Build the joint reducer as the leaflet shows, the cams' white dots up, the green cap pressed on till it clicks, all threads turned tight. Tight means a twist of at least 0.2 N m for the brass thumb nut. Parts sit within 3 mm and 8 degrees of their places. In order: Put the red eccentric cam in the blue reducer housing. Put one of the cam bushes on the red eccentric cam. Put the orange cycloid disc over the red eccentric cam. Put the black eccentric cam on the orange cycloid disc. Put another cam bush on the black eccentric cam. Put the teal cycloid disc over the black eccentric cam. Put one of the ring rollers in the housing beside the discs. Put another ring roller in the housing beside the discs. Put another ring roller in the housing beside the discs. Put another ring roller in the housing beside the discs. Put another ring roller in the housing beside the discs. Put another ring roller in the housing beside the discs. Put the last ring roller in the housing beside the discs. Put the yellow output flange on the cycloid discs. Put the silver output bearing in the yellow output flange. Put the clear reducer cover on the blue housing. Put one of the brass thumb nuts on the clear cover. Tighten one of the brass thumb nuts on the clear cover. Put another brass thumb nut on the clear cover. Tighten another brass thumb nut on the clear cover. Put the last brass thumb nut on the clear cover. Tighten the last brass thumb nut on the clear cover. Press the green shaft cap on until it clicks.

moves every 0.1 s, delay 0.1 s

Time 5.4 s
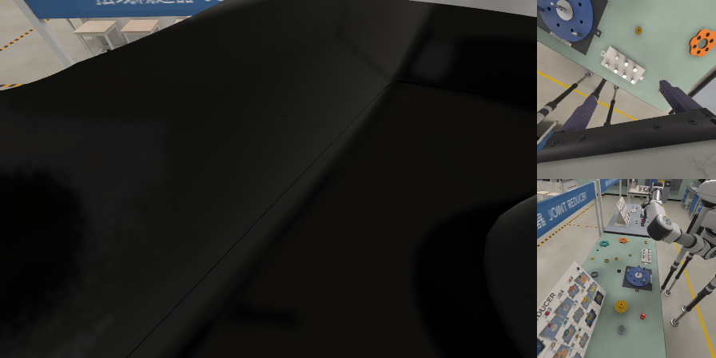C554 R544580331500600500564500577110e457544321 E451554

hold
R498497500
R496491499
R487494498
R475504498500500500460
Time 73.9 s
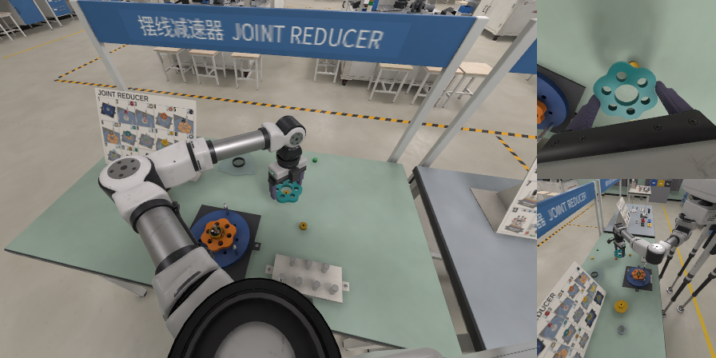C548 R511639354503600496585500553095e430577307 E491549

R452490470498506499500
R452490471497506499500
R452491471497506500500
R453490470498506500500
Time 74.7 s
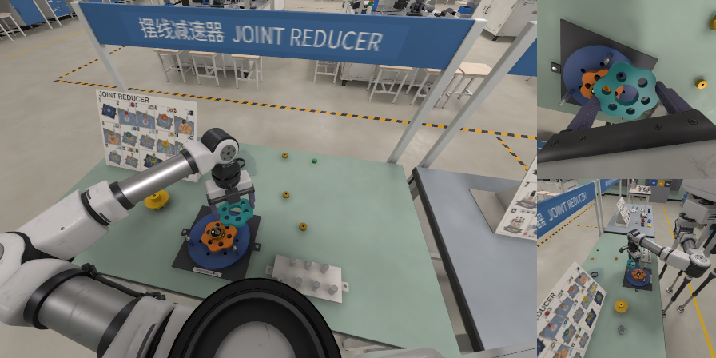C548 R471633329504599490593499536095e409577263 E491549

R473507483498503500500e496506471
R485513491e498511485
R494522497499501500500
R498526499
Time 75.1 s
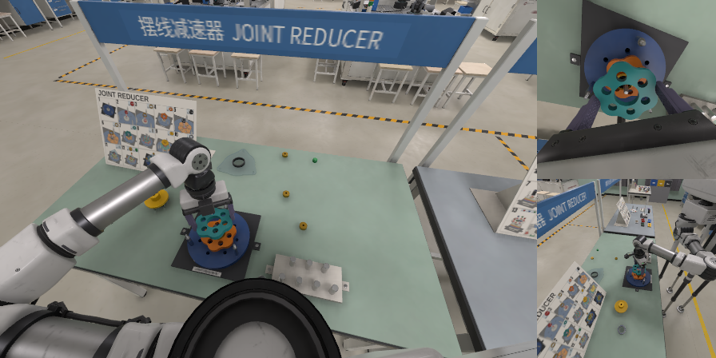C548 R461636322504599488594500533095e408580255 E491549

R500519499
R500507500
hold
hold
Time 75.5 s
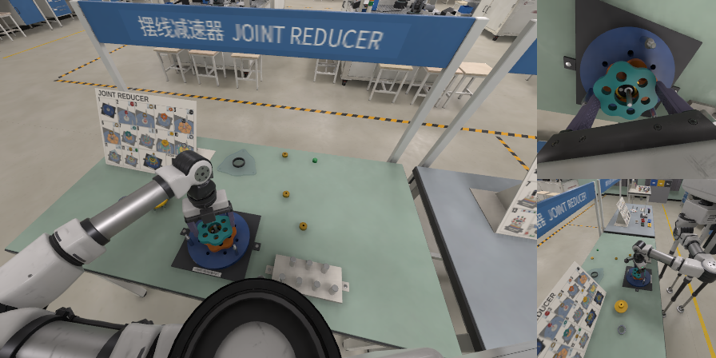C548 R461642322504599488595500532095e408582254 E491549

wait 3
R500501500
R500502500500500499500
R500503500
R499503500500500499500
R500503500
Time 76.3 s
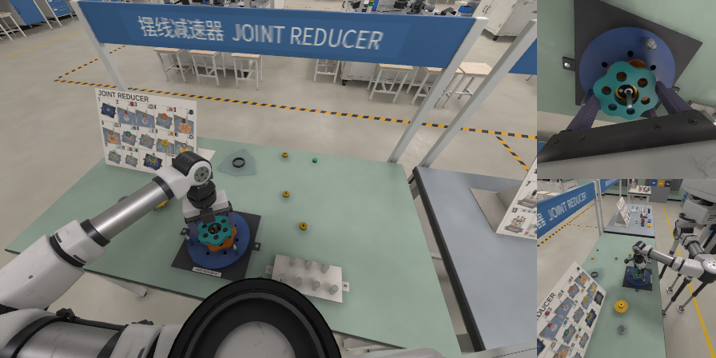C548 R461643322505599488595499532095e408583254 E491549

R500502498
R501501498
R500501499
R500502500502499501500
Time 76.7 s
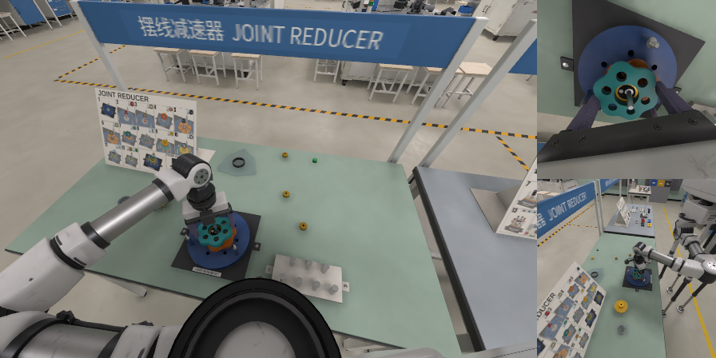C548 R461644322506599488595499532095e408584253 E491549

R500503500505499502500
R500503500507500502500
R500504500507501502500
R500504501506500502500
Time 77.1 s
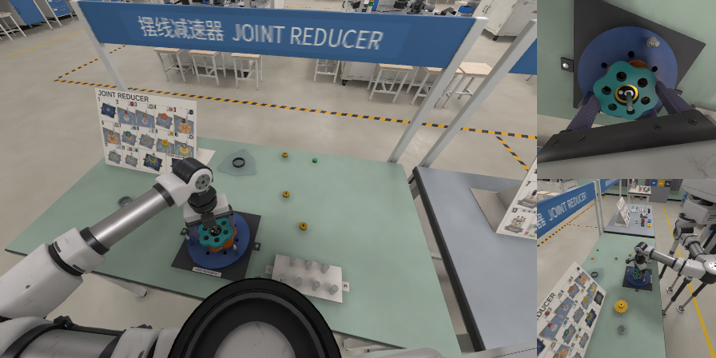C548 R461646322503600495595499532095e408585250 E491549

R500504500504500501500
R500503500
hold
hold
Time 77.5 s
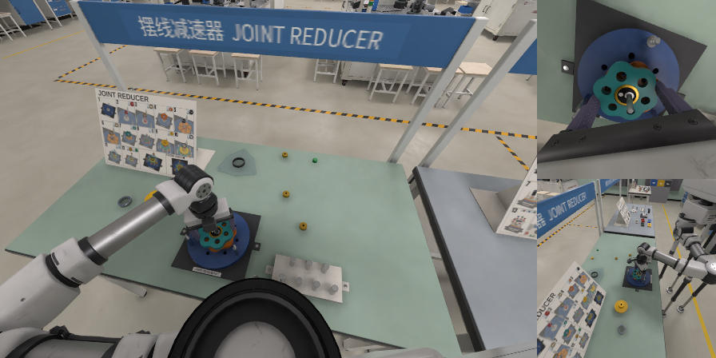C548 R461647322502600500595498532095e408585248 E491549

R500500500
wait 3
R500500500500500500510
R500500500500500500509
hold
hold
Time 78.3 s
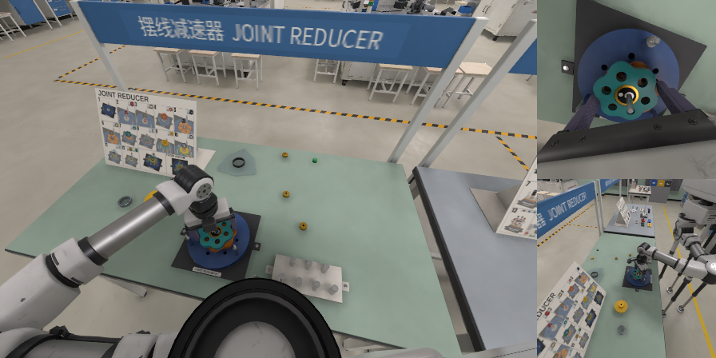C548 R461647322502600500595498532105e408585248 E491549

hold
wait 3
R500492500500500501500
R500484500499500502500
R500476500
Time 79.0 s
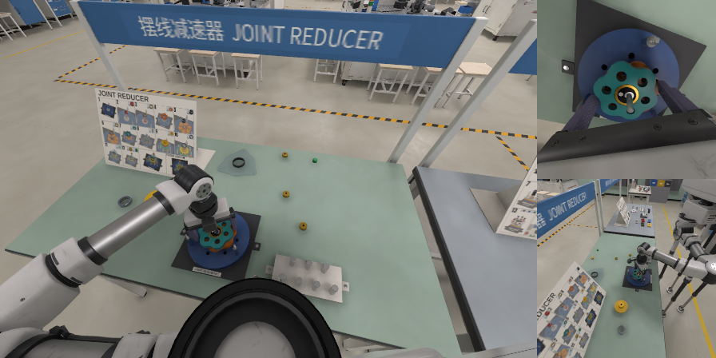C548 R461645322501600500595499532104e408583249 E491549

R500472500
R501474500501500500500
R501479500
R500488500
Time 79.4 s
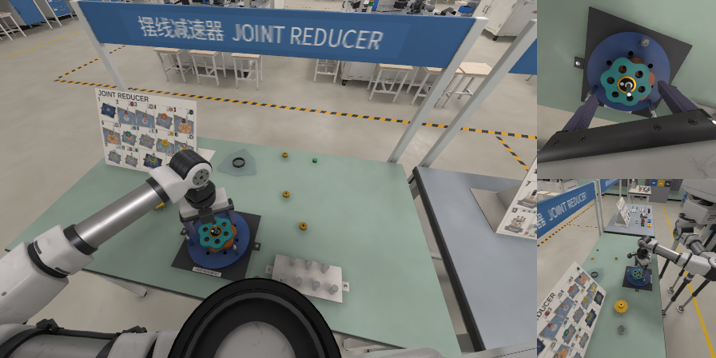C548 R461634322500600500595500532104e408577249 E491549

hold
hold
hold
B499502500
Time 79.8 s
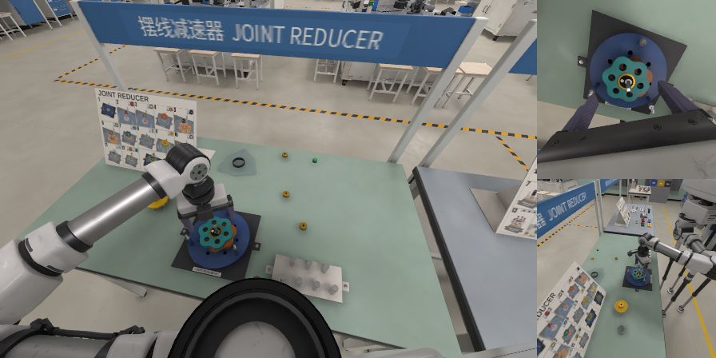C548 R461632322500600500595500532104e408577249 E491549

B495508500
B490516500
B486524500
B482531499
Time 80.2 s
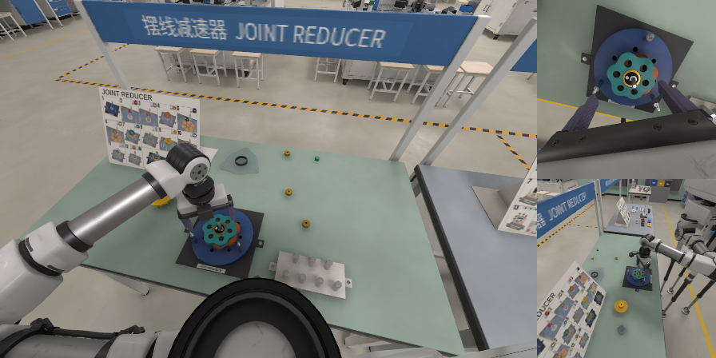C548 R461632322500600500595500532104e408577249 E491549

B479536499
B477539499
B478539500
B479537500
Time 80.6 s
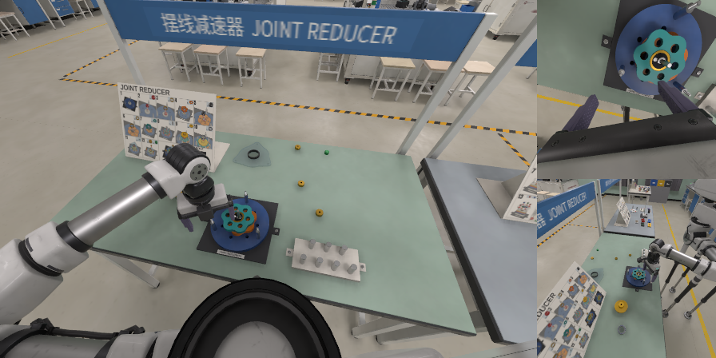C548 R461632322500600500595500532104e410577251 E491549

B481532499
B484526499
B489519500
B494511500
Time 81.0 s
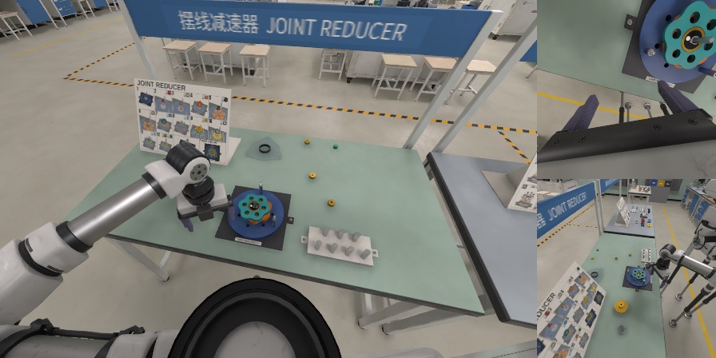C548 R461632322500600500595500532104e408577249 E491549

hold
hold
hold
hold
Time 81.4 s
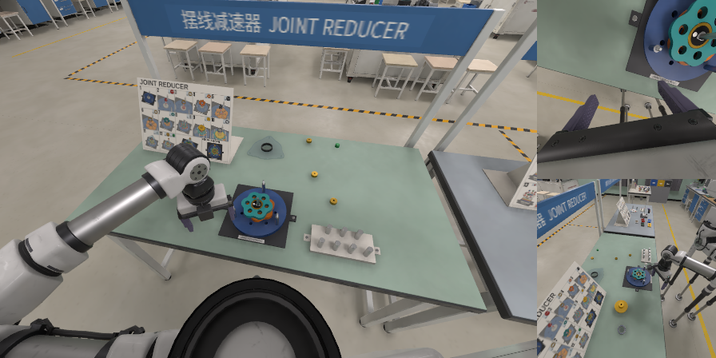C548 R461632322500600500595500532104e408577249 E491549

hold
R503494500
R508489499
R519492498500501500500
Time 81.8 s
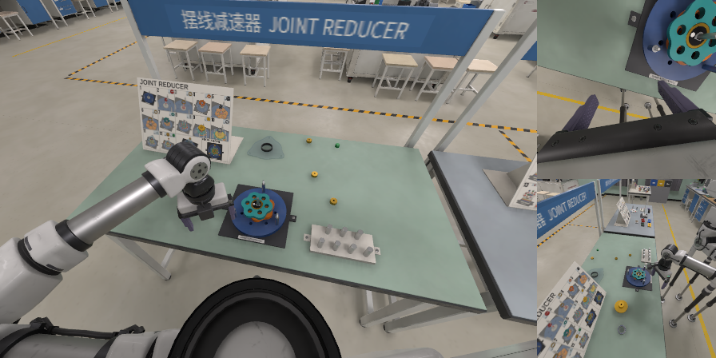C548 R462631322500600500595500532104e408576249 E491549

R531499497500502500460
R542504497500503500460
R549506496500503500460
R552507495500503500460
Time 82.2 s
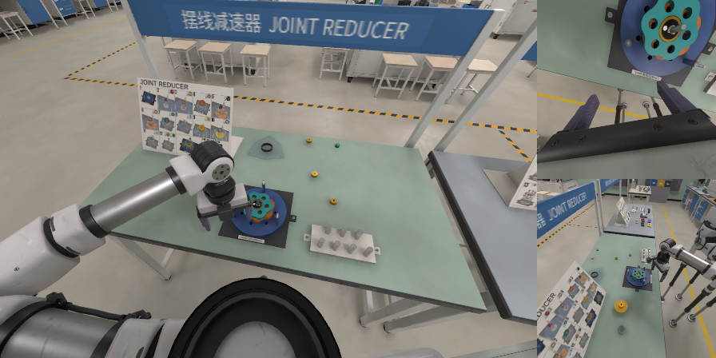C548 R476630321500600500596500529094e409574258 E491549

R553507495500504499460
R553507495500504499460
R553507495500503499472e524504557
R553507495500503500500
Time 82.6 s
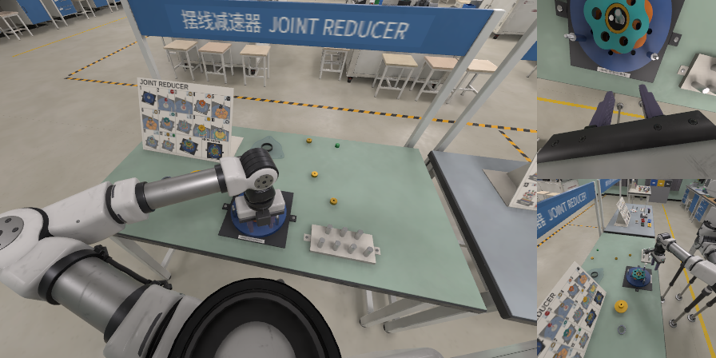C548 R498633319500600500597500525036e414574280 E491549

R553507495500504500500
R552507495500504499500
R553507495500503499500
R553507495500503499500
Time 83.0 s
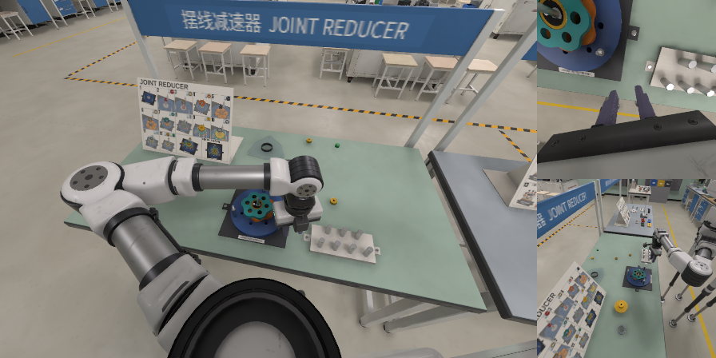C548 R523637317500600500598500519030e433574310 E491549

R550507496500503500500
R538509497500503500500e539508530
R524510498
R511506499
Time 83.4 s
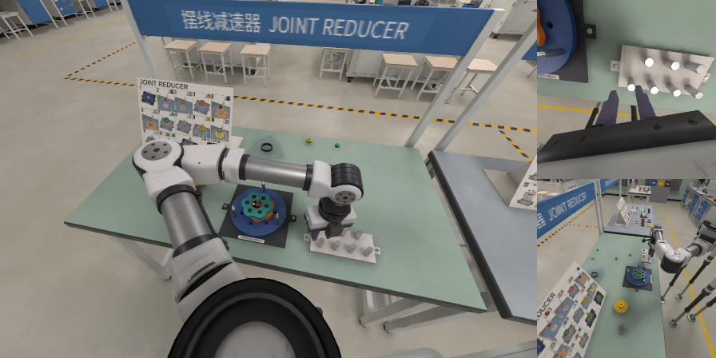C548 R539640315499600500599501516030e450577324 E491549

R504502499
hold
hold
hold
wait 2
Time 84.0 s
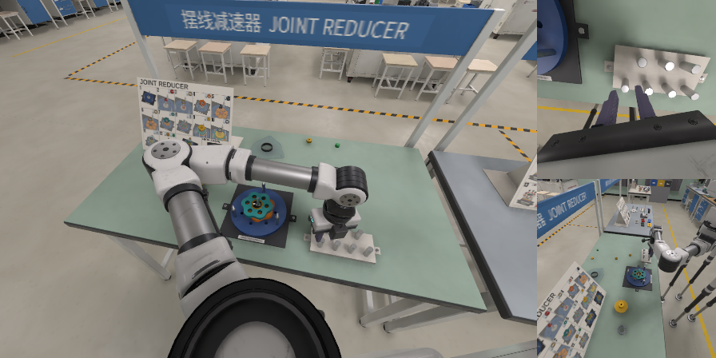C548 R540641315500600500599500516030e451577325 E491549

R498506500
R497511500
R498512500500500499500
R499510500
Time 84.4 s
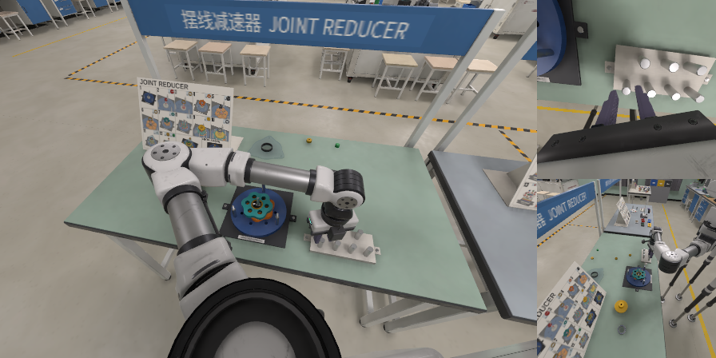C548 R540644315500600500599500516030e450579324 E491549

R500506500
R500503500
hold
R500500500500500500470
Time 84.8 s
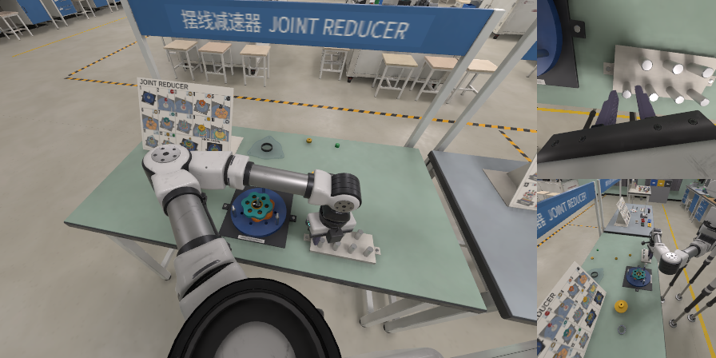C548 R540646315501600500599499516030e450580324 E491549

hold
hold
hold
hold
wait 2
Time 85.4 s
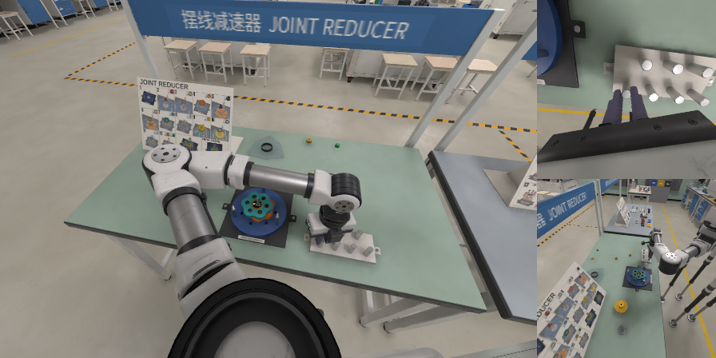C548 R540646315501600500599500516014e450580324 E491549

hold
R499489501
R498479502
R493479507
R486485513
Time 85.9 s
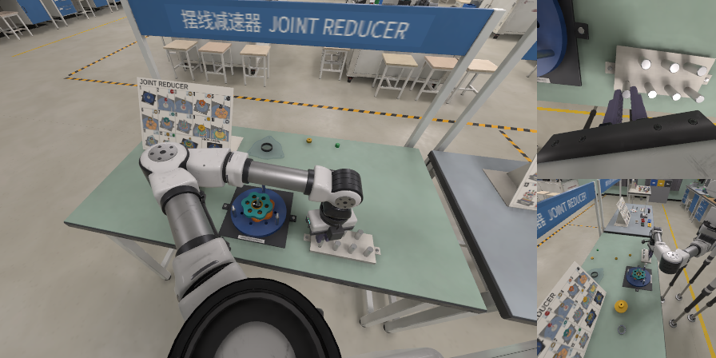C548 R539640316501600500599499515014e448576323 E491549

R475488524
R466488533
R461488538
R461488539
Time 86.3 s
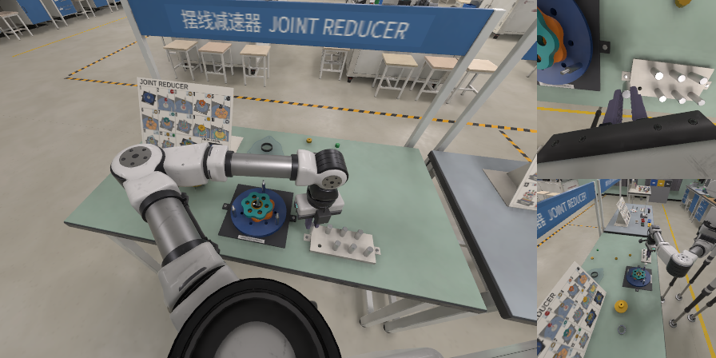C548 R527635327501600500599499516014e436574313 E491549

R461488538e478498477
R461489538e482500480
R461492538
R461495538
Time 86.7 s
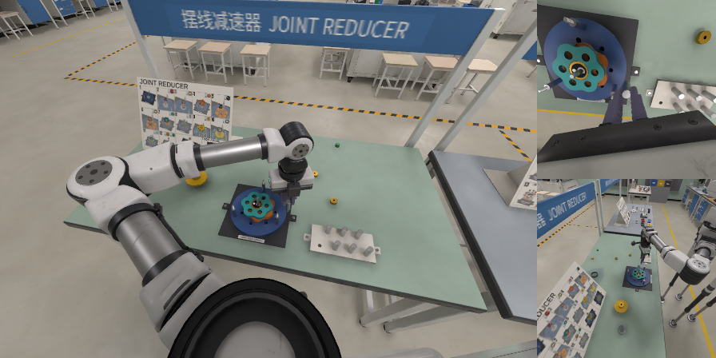C548 R511631343501600500599499516014e428573304 E491549

R461497538
R463499537
R471503529
R481507518
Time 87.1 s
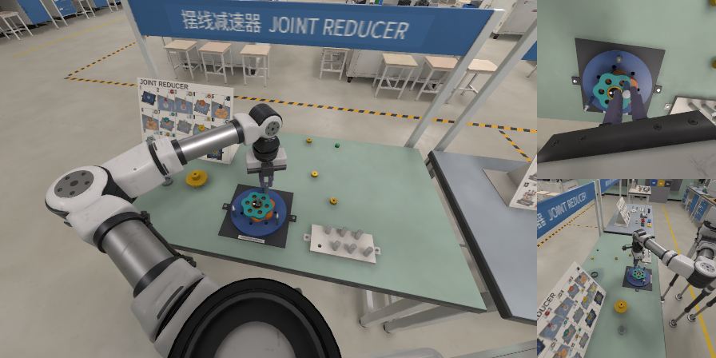C548 R497630357501600499599499516014e426573301 E491549

R491505509
R497502503
hold
hold
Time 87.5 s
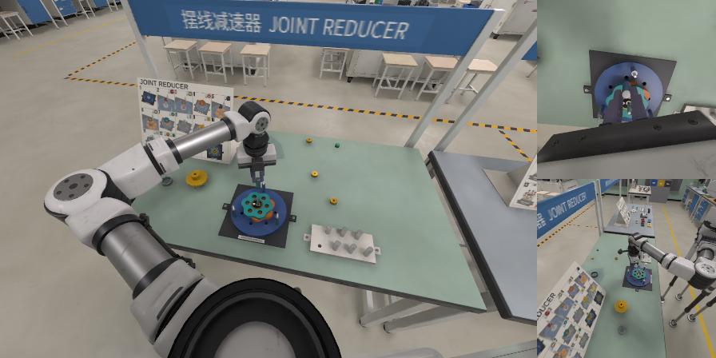C548 R491632361500600500599500516014e425574300 E491549

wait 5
R501499501
hold
R501500500
hold
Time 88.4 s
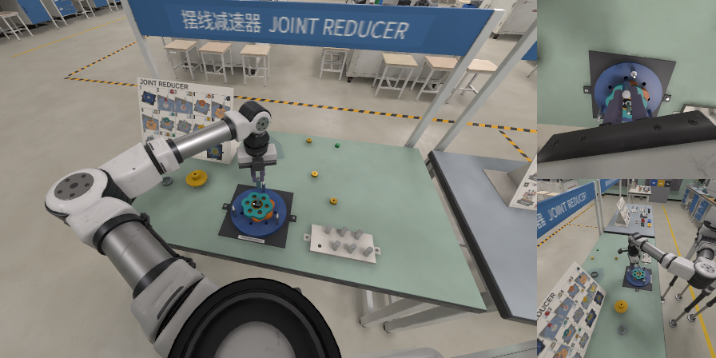C548 R492632362500600500599500516014e425574300 E491549

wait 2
R500502500
R500504499500500501500
R499505499
R499505499
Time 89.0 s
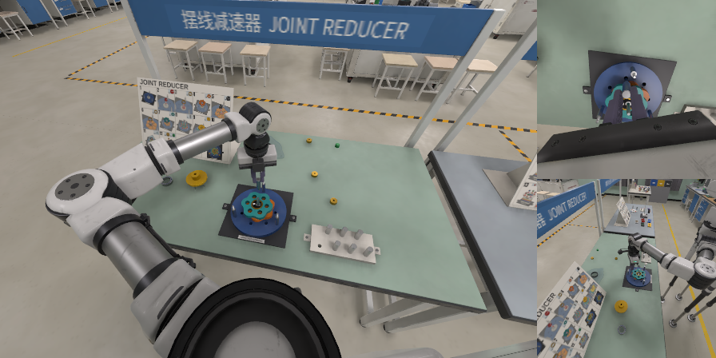C548 R492633361500600500599500516014e425575301 E491549

R500506499
R500506499
R500506499
R500505500
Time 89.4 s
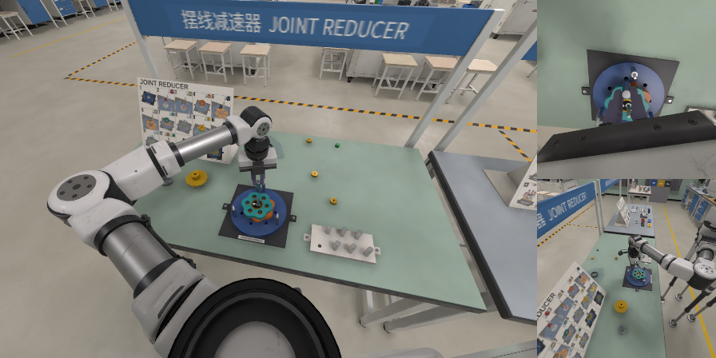C548 R491635361500600500599500516014e425576300 E491549

R500505500
R500505500
R500506499
R500506499
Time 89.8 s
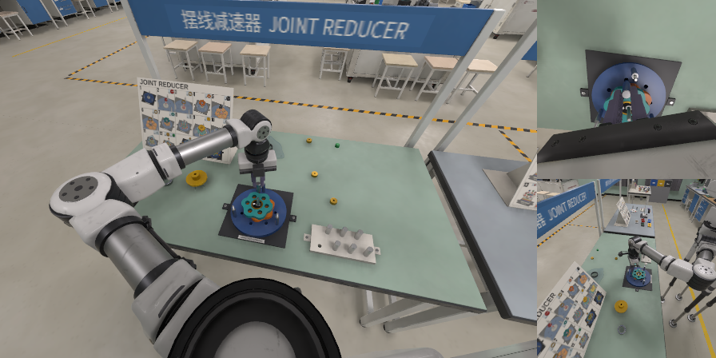C548 R491638361500600500599500516014e425577300 E491549

R500505500
R500505500
R500505500
R500505500
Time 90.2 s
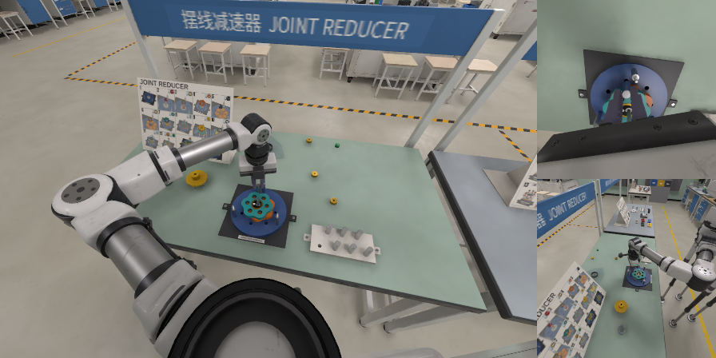C548 R491640361500600500599500516014e425578300 E491549

R500505500
R500505500
R500506500
R500506500
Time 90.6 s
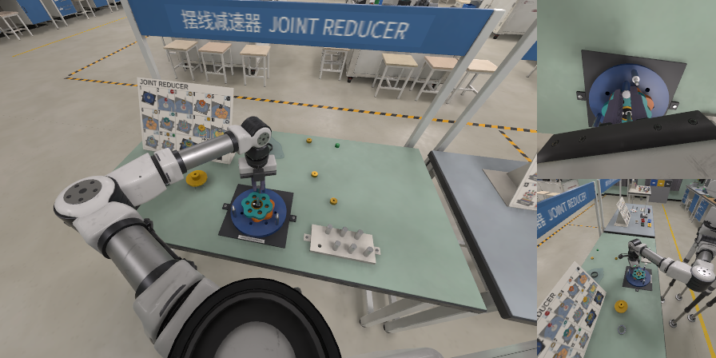C548 R491642361500600500599500516014e425579300 E491549

R500505500
R500505500
hold
hold
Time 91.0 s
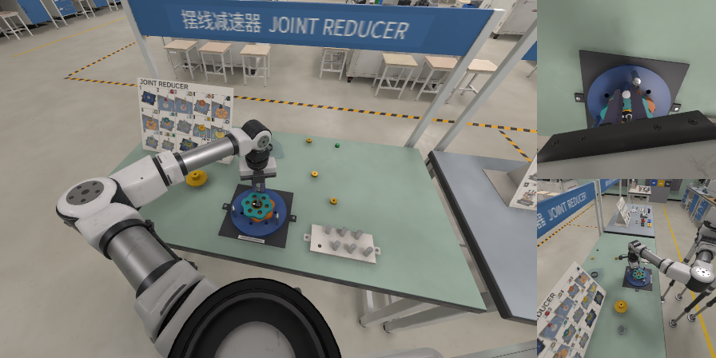C548 R492645361500600500599500516014e425580300 E491549

R500501500500500500510
hold
hold
hold
hold
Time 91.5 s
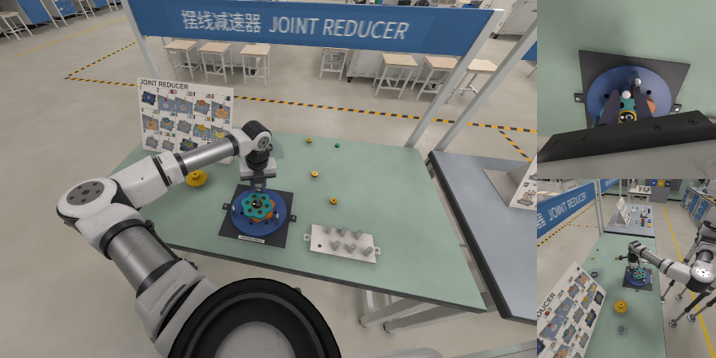C548 R491645361500600500599500516024e425580300 E491549

hold
R500486500
R501474499
R504474497
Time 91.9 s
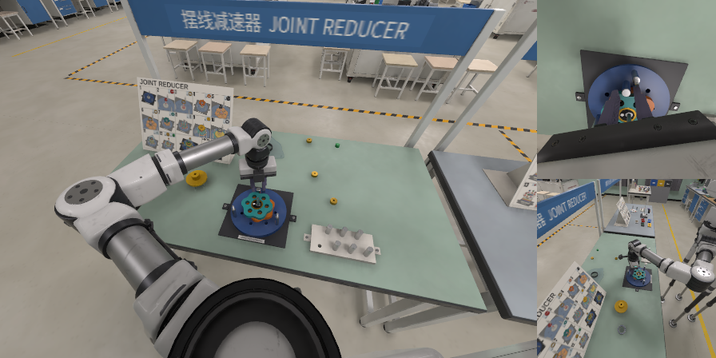C548 R492640361500600500599500516024e425577300 E491549

R510483494500500500506
R523493486e504500506
R536500478
R544504472
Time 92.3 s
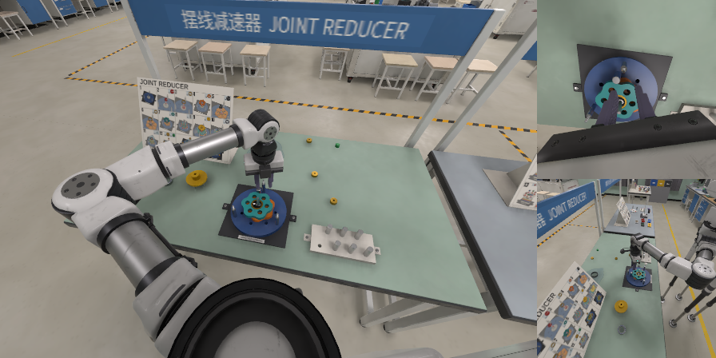C548 R498635356500600500599500516030e426575302 E491549

R548504470
R549504469
R549505469
R549505470
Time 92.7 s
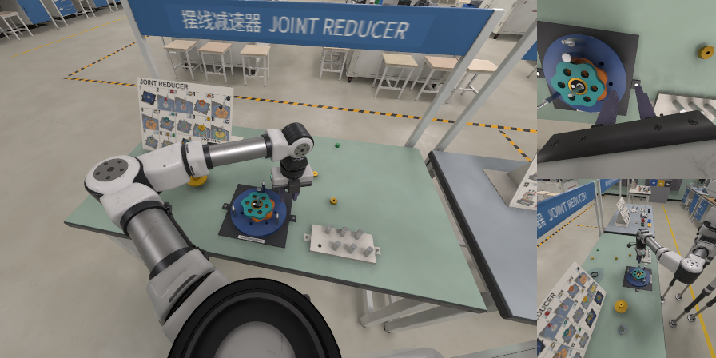C548 R521637343499600500599501516030e436576313 E491549

R549505470
R549505469e537506528
R546505470
R536507477
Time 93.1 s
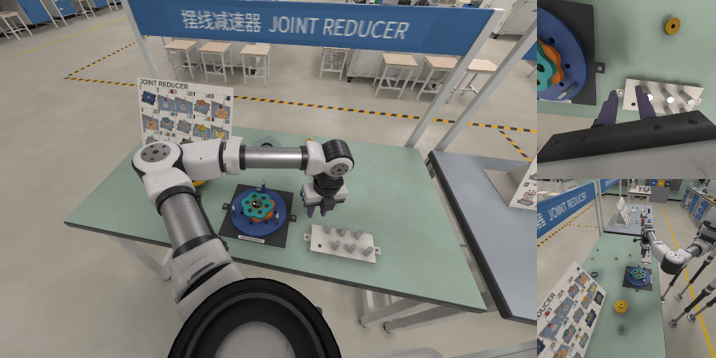C548 R541639330499600500599501516030e452577325 E491549

R524508485
R512506493
hold
R500500500500500499500
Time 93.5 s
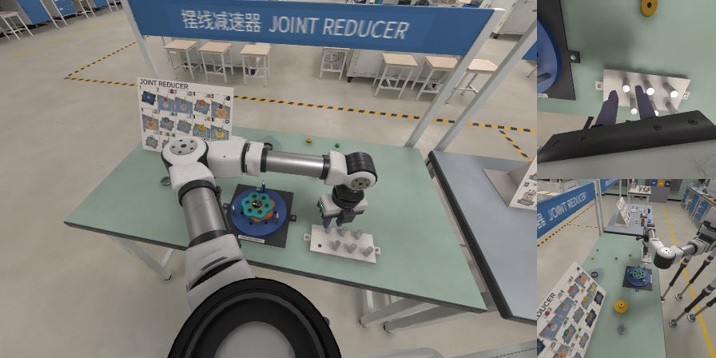C548 R548641326499600500599501516030e458578328 E491549

R500500500
hold
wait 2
R499505501
R499509501
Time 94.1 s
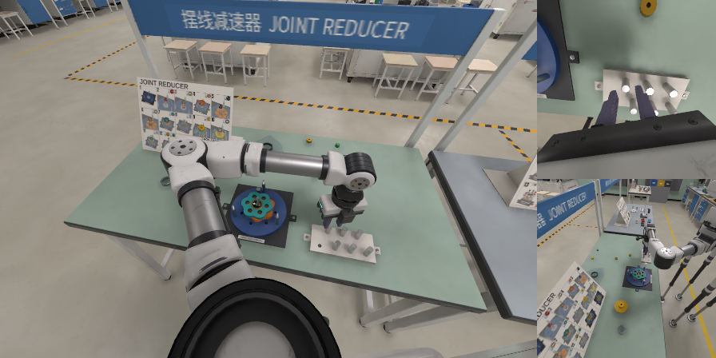C548 R548641326500600500599500516030e458579328 E491549

R500511501
R500509501
R500506500
hold
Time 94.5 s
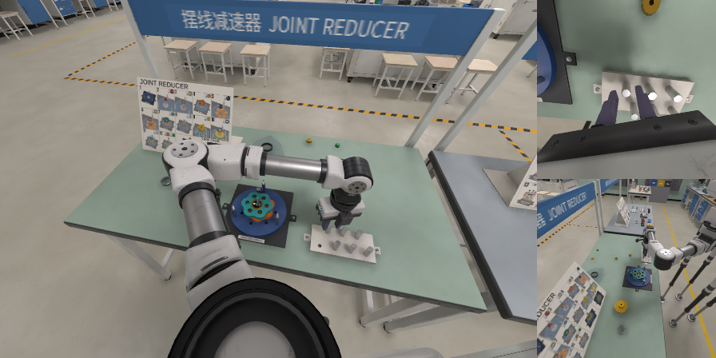C548 R548646326500600500599500516030e458581328 E491549

hold
R500500500500500500469
hold
hold
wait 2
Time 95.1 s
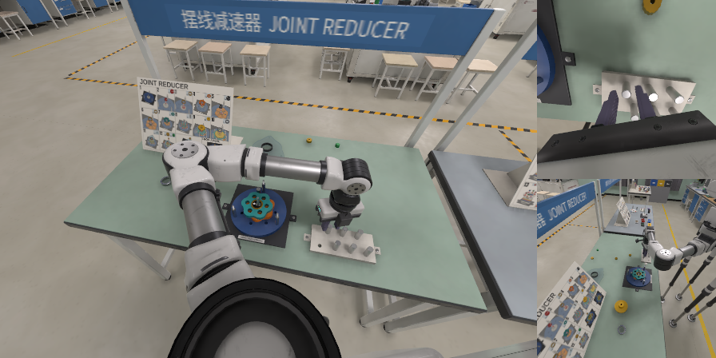C548 R548646326500600500599500516019e458581328 E491549

hold
hold
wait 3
R499489501
R498480502
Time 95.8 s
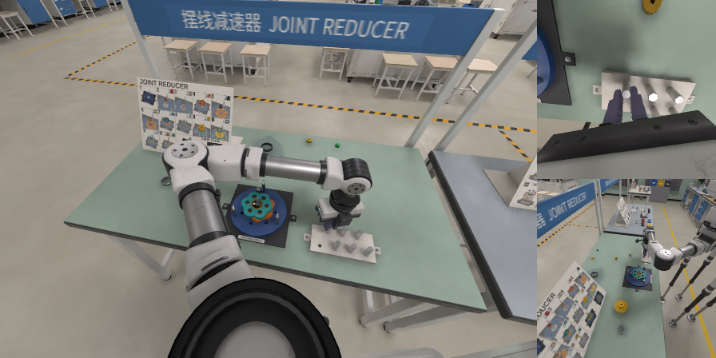C548 R548646326500600500599500516014e457580328 E491549

R493480506
R486486512
R474489521
R463490528
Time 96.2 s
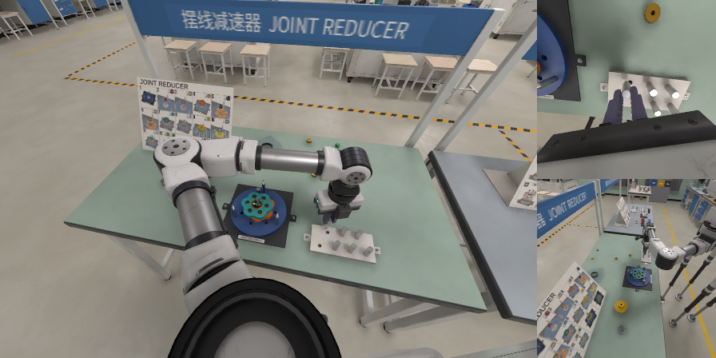C548 R543638330500600500599500515014e451576325 E491549

R457490530e467500477
R456490529e469498476
R455490526e471495475
R453490523e472497474
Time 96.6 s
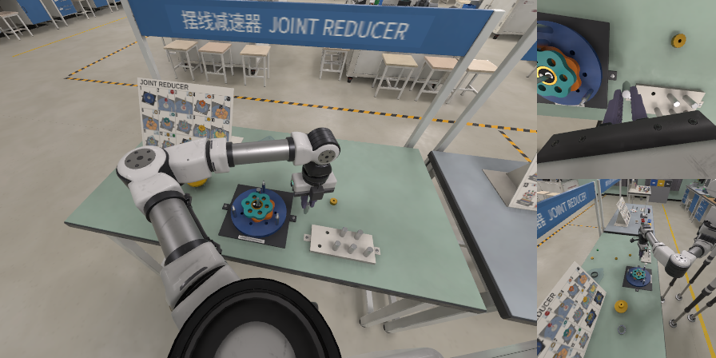C548 R528635341500600500599500516014e441576317 E491549

R452490521
R451493519
R450496516
R449498514
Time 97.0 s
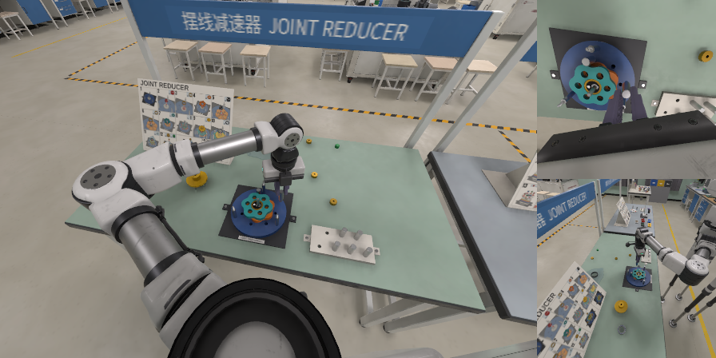C548 R508632350501600500599499516014e429576305 E491549

R448499512
R451501509
R463504505
R476507503
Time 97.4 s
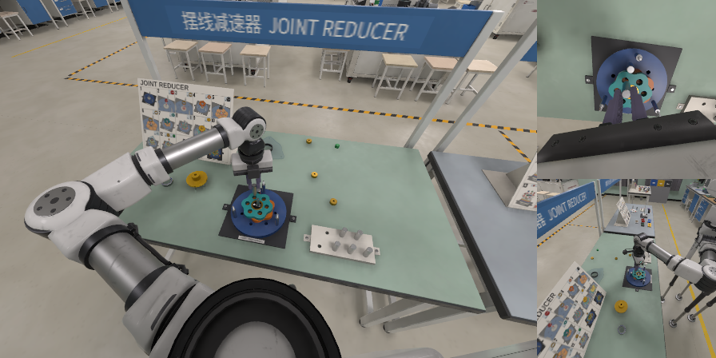C548 R484632355501600500599499516014e419576291 E491549

R489505502
hold
R500500500
hold
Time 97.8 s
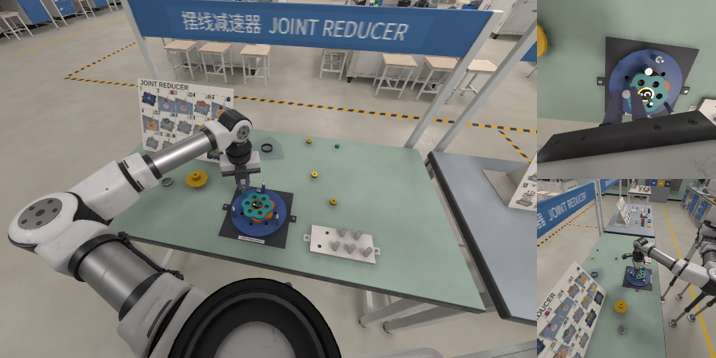C548 R480633355500600500599500516014e418577289 E491549

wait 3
R500501500
R500503499
R500505499501500500500
R500505500
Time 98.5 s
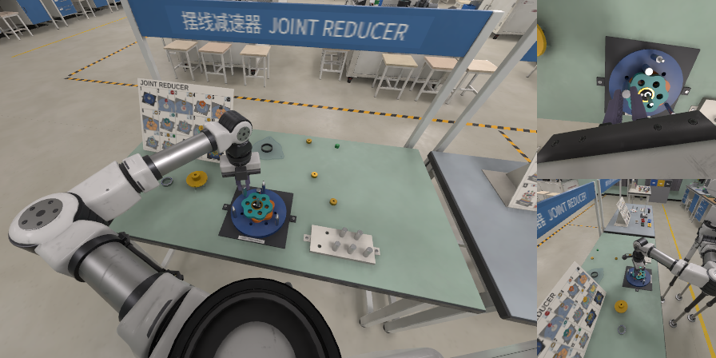C548 R480635355500600501599500516014e418577289 E491549

R500505500
R500506500
R500506499
R500505499
